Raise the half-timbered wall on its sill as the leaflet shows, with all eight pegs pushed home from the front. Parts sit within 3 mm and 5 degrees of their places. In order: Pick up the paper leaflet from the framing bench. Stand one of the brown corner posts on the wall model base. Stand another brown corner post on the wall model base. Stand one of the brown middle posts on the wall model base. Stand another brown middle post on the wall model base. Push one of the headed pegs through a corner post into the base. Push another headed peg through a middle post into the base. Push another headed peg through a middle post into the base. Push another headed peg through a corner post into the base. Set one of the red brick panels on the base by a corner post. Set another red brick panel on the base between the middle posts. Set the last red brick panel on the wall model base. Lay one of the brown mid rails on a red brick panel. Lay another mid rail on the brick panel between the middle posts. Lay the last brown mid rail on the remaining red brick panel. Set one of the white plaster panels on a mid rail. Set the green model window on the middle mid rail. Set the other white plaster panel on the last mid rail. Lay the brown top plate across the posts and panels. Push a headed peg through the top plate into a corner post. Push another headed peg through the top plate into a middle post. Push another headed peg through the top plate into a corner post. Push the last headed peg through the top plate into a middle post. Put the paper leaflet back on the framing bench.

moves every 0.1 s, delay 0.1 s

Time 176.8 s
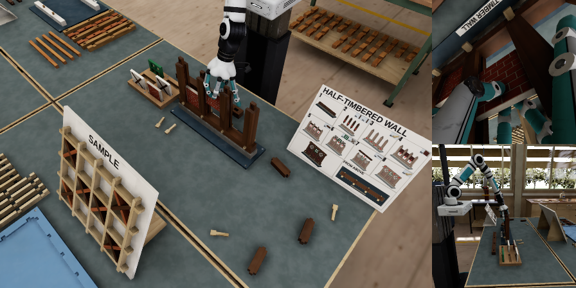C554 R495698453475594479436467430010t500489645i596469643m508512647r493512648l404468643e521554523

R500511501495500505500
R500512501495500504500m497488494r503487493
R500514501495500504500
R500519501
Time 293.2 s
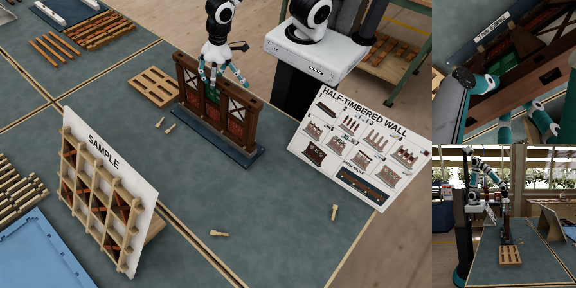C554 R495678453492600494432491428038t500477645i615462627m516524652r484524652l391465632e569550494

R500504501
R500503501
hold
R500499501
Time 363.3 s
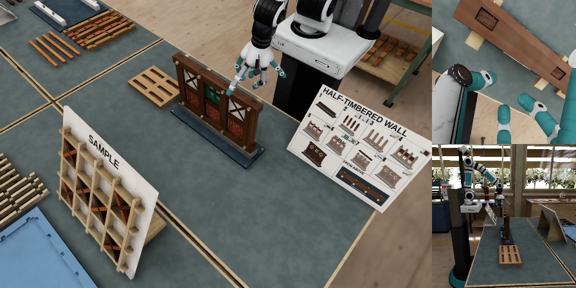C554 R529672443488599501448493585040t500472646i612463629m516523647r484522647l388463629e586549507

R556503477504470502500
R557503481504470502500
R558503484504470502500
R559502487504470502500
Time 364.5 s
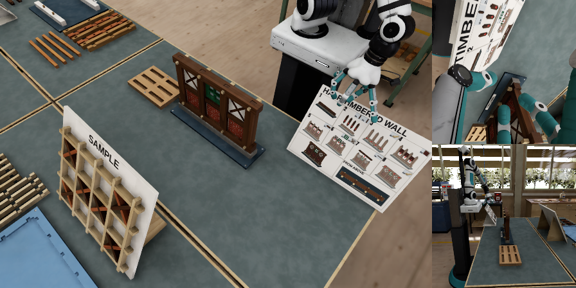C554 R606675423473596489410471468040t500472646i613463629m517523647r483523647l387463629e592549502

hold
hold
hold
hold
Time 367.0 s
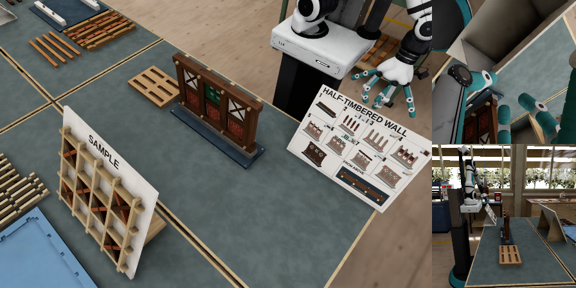C554 R629676422475595480425468442040t500472646i613463629m517523647r483523647l387463629e598550497

hold
R499500501
R504500501500498500500
R513501501499493501500
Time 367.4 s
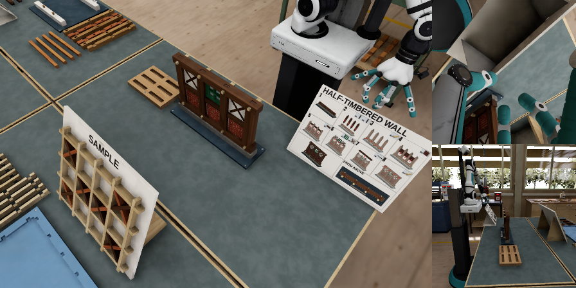C554 R629676422476595480425469441040t500472646i613463629m517523647r483523647l387463629e597550497

R519503501499490502500
R517506500499490502500
R510507498499493501500
R502507498
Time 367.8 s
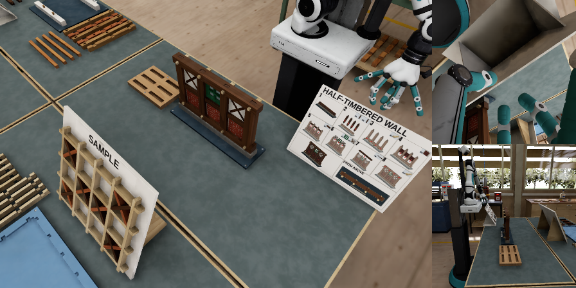C554 R636678422476594476434466433040t500472646i613463629m517523647r483523647l387463629e601551495

R497505498
hold
R498500500500499500500
hold
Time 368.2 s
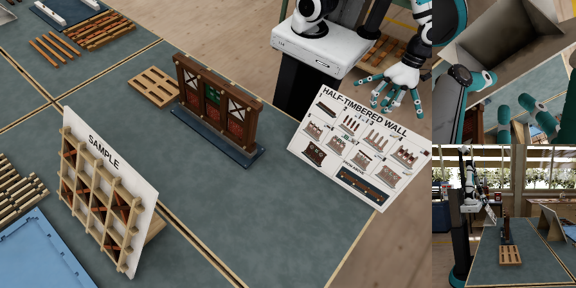C554 R636680421476594475436466432040t500472646i613463629m517523647r483523647l387463629e602552493

hold
R498506498
R496513496499500499500
R494516495
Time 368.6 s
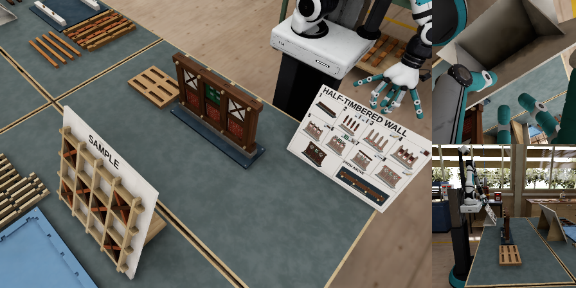C554 R636681420476594475436466431040t500472646i613463629m517523647r483523647l387463629e603552492

R494515495
R495512495
R496507497
R497503499
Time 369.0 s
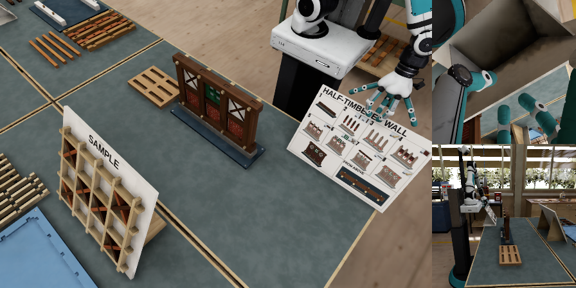C554 R634688418477594475436466431040t500472646i613463629m517523647r483523647l387463629e605554488

hold
hold
hold
Rt500503500m498497500r502497500
Rt500505500m497496500r503496500
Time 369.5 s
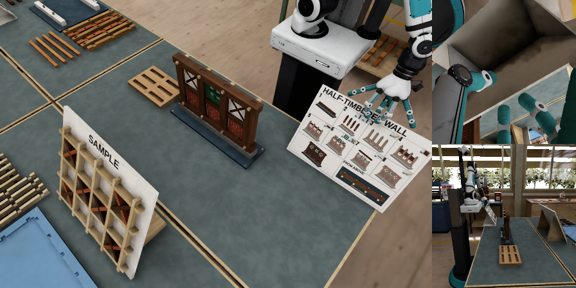C554 R633689417477594474436466431040t500472646i613463629m517523647r483523647l387463629e606554487

Rr503496500
Rt500505500m497496500r503496500
Rt500505500m497496500r503496500
Rt500505500m497496500r503496500
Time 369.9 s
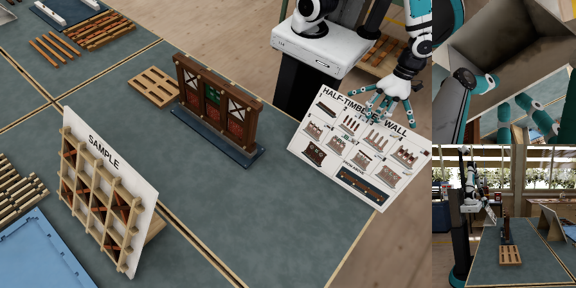C554 R633689417477594474436466431029t500478647i613463629m513518647r487518647l387463629e606554487

Rt500505500m497496500r503496500
Rt500505500m497496500r503496500
Rt500505500m497496500r503495500
Rt500505500m497495500r503495500
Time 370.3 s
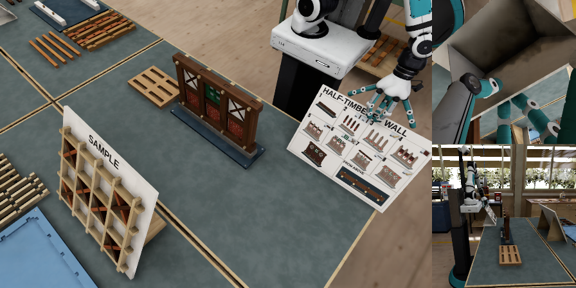C554 R633689417477594474436466431017t500484647i613463629m510514647r490514647l387463629e606554487

Rt500505500m497495500r504495500
Rt500505500m496495500r504495500
Rt500505500m496495499r504495499
Rt500505500m499499499r501499499
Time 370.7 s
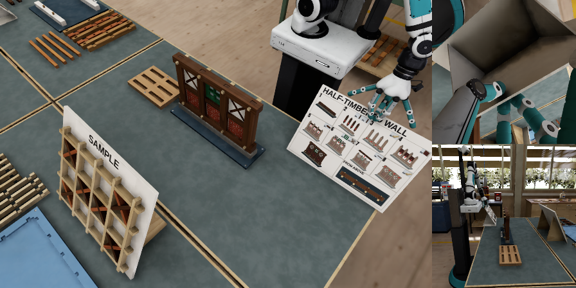C554 R633689417477594474436466431006t500490647i613463629m507509648r493509648l387463629e606554487

Rt500503499m498498498r503497498
Rt500508494i498501502m493492494r507491494l502501502
Rt500515489i494502505m489486490r511485489l506502505
Rt500520485m486482486r514482485
R495496496i494502505m487484487r513483486l506502505
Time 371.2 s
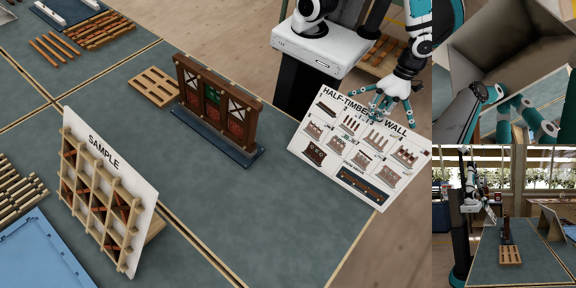C554 R633689417477594474436466431002t500493646i611464631m506507647r494507647l389464631e606554487

R486490486i494502505r513484487l506502505
R481481480500499500500i494502505m488486488l506502505
R481473481500496500500t500519486i494502504l506502504
R484471486500492500500i494502504m488485488l506502504
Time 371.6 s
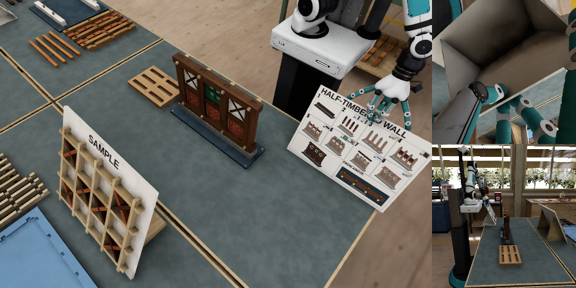C554 R628685412477594474437466431000t500493646i603466637m506507646r494506647l397466637e603553488

R487476491500488500500i494502504l506502504
R490485494499485500500t500518487i493502504m488484487r514484486l507502504
R492491495499485500500
R493494497500485501500
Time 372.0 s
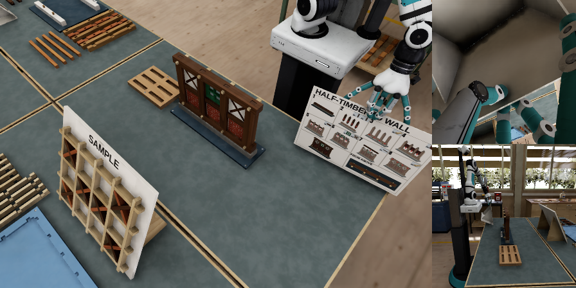C554 R623675407482594471449466421000t500494645i596469642m506507647r494507647l404469642e597551494

R494496497500484500500t500517488i496501502m487484487l504501502
R493497498500485500500
R493498499500485500500
R494498499499485500500
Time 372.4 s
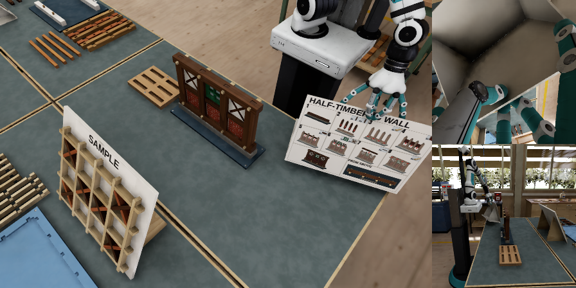C554 R620674405489594468469466411000t500494645i591470644m506507647r494507647l409470644e594550497

R494498498499485500500
R493498498500484500500i499501500l501501500
R493498499500484500500
R494498499500485500500
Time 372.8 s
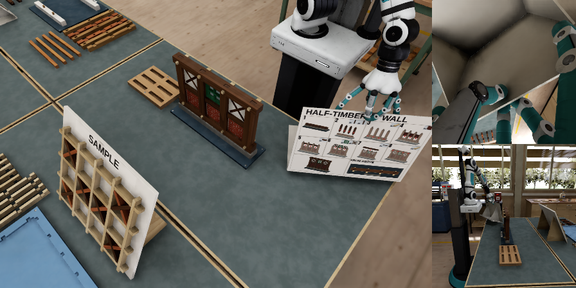C554 R618674404497594466491465407000t500494645i590470645m506507647r494507647l410470645e592550499

R494498499500485500500
R494499499500484500500
R493499499500484500500
R493498499500485500500
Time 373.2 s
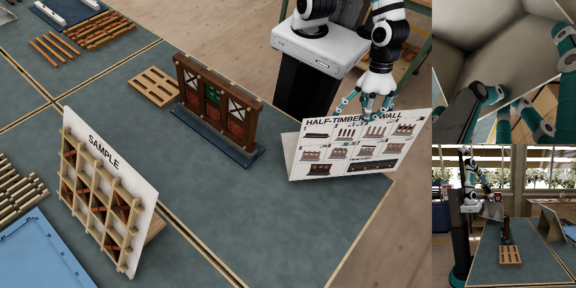C554 R616674403505594466513465407000t500494645i589471645m506507647r494507647l411471645e591550500

R493498499500485500500
R493498500500484500500
R494498500500484500500
R494498500500484500500
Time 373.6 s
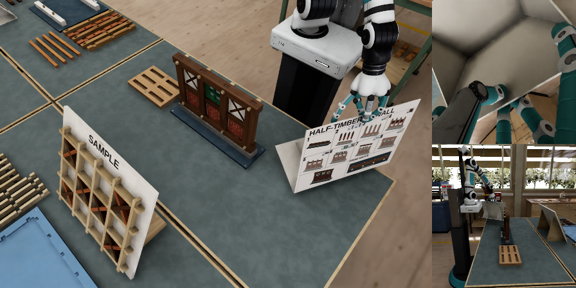C554 R613674402513594468534466413000t500494645i589471645m506507647r494507647l411471645e590550499

R493499500500484500500
R493499500500484500500t500516489m486484486r515483485
R493498500499485500500
R493498500499485500500
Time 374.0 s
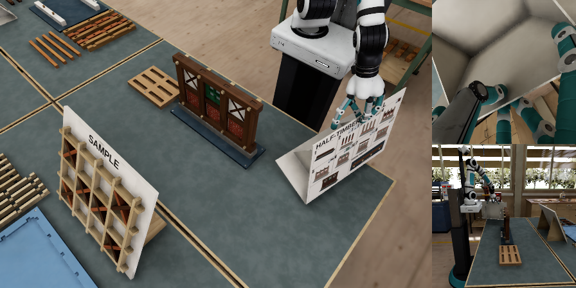C554 R611674402520594473554466423000t500494645i589471645m506507647r494507647l411471645e589550497

R493498501500484500500
R493499501500484500500
R493499501500485500500
R494498501500485500500
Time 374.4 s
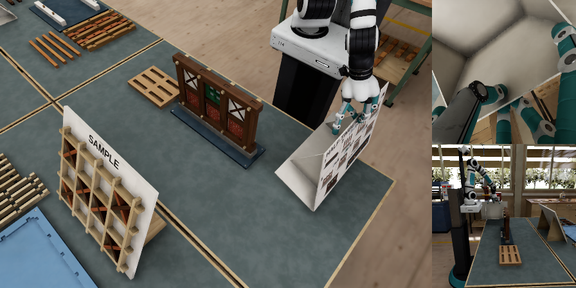C554 R608674402526594478571465438000t500494645i589471645m506507647r494507647l411471645e588550495

R493498501500484500500
R493499502500484500500
R493498501500485500500
R493498501500485500500
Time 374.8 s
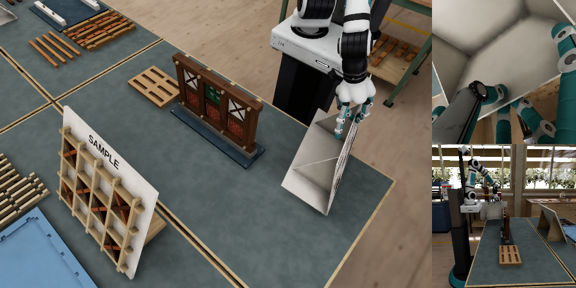C554 R605674402531594485583465457000t500494645i589471645m506507647r494507647l411471645e587551491

R493499502500485500500
R493498502499485500500
R494498502500485500500
R493498503500485500500
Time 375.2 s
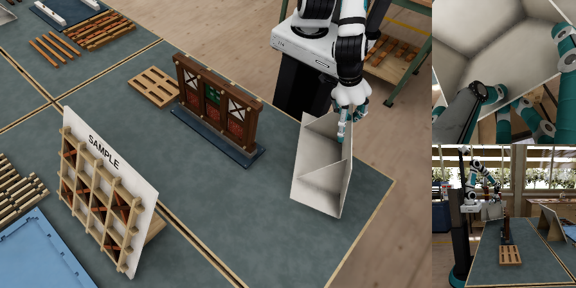C554 R603673402534594492591465477000t500494645i589471645m506507647r494507647l411471645e586552488

R493499503500484500500
R493499503500484500500
R494499504500485500500
R494498506500485500500
